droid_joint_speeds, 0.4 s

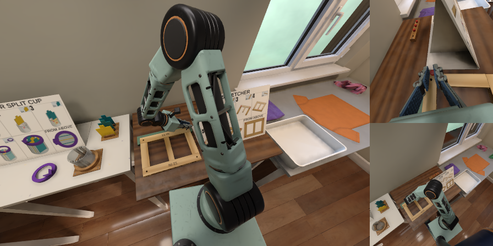R joints -13 35 25 122 -68 68 -24, 438 34 80, 27 -69 -67, -93 -37 1, 14. Torso joints 362. Base. Camera -4 123 643, 63 -10 -77, -16 -99 0

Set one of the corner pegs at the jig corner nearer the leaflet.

[-0.06, 0.15, -0.03, -0.13, -0.03, 0.02, 0.03, 1.00, 0.000, 0.000, 0.000, 0.000]
